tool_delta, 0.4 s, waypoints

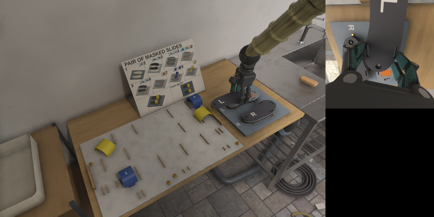R 334 750 802, -1 100 -1, -19 1 98, 80. Base. Camera 853, -5 71 70, 100 7 0

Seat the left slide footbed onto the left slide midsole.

R408550504499499490497 B500500500
